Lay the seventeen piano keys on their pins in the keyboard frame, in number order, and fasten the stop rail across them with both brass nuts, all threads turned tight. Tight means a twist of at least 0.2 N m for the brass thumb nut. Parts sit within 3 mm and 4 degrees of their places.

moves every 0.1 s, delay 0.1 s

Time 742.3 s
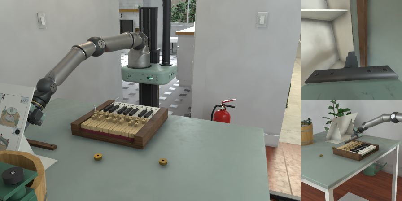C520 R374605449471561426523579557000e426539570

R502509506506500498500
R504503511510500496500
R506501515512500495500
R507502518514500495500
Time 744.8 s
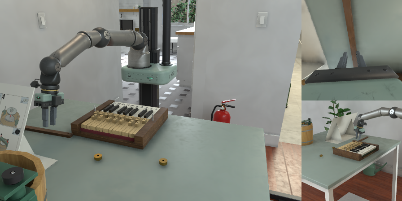C520 R396604473492598479536522591028e433528567

hold
R499508502501497500500
R498515503501494500500
R498516502501496500500
R499512500
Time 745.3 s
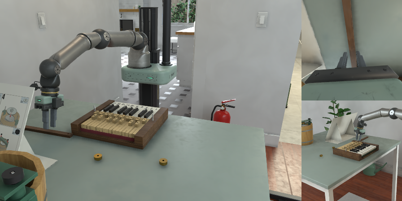C520 R395607474493598480532521592028e433530567

R501509500
R500505500
hold
hold
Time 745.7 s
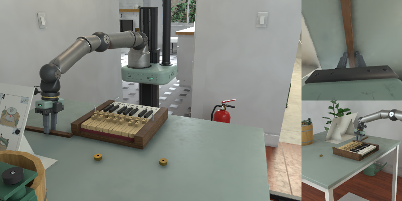C520 R395611474493598480531521593028e433533567

R500502500500500500481
hold
hold
hold
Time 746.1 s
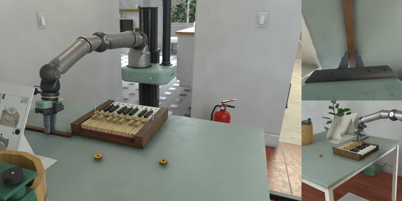C520 R395611474493598480531521593020e433533567

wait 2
R500500500
R500495500
R500487500
R500475500
R501465500
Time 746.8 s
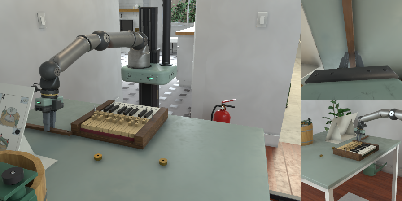C520 R395607474493598480531521593020e433531567

R506457501
R514455502
R530466503
R545483505
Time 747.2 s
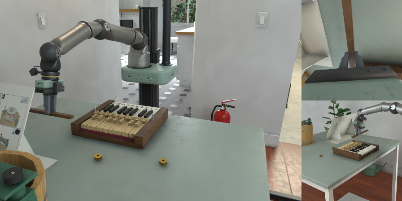C520 R400588474493598480531521593019e434518569

R552494506500501500500
R553498507500502499500
R553499506
R553500506501501500500
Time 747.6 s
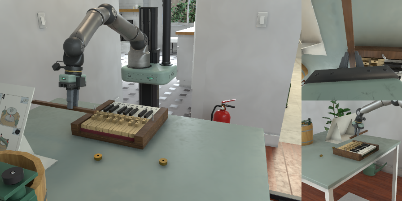C520 R423586477493598480533521592019e442500572

R554500506
R554500506500501500500
R553499506500502500500
R553500506
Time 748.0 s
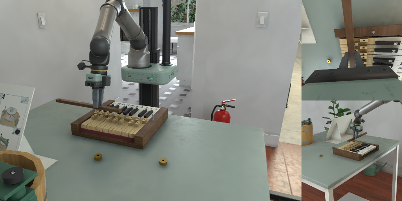C520 R447586480493598480534521592019e454491573

R553500506
R552500506500501500500
R544501505
R534504504
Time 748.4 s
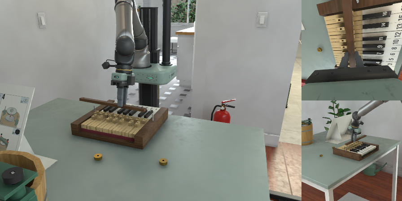C520 R472586482492598480536521591019e469486573

R521507502
R511508501
R505506500
hold
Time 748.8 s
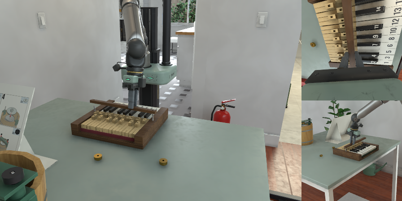C520 R479589483492598481536521591019e472487573

hold
hold
R499501500503500498500
R499502500509499495500
R499502500509499494500
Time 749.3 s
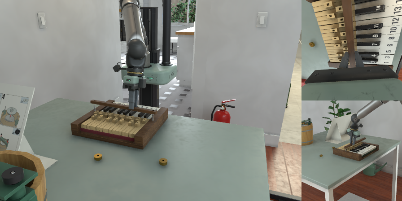C520 R479589483493598482536519591019e471488572

R500503501
R500503501
R501503500
R500504500
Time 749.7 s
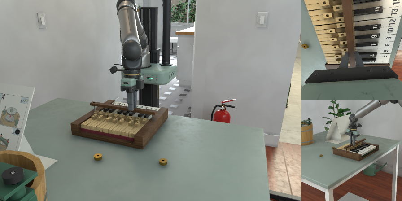C520 R478590483499600490536510593019e468492569

R500504500
R500505500
R500505500
R500506500
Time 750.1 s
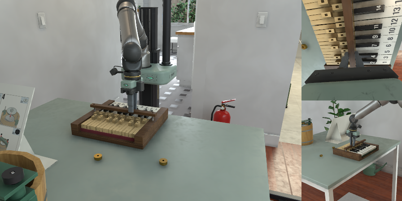C520 R479592483499600490536510593019e468493569

R500506500
R500505500
R500505500
R500505500
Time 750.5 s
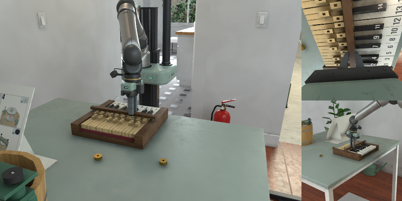C520 R479595483499600490536510593019e468495568

R500503500
hold
hold
R500500500501500500510
R500500500501500500507
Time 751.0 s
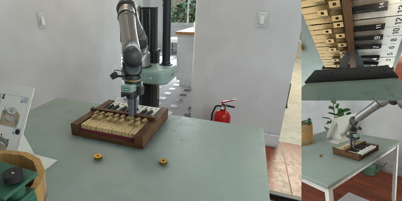C520 R479596483499600490536510593019e468495568

hold
hold
R500499500
R499492500
